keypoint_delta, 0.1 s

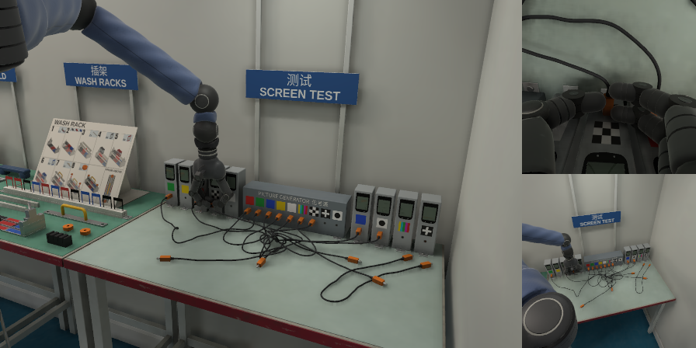R -156 504 1247, 4 99 11, -93 0 37, 4, tips 0 -15 159, 15 9 159, -15 13 160. Base. Camera 543, 0 30 95, 100 -2 0

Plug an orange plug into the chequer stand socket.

R501500503496500502504500499t500519487i500487492m500485492 B500500500
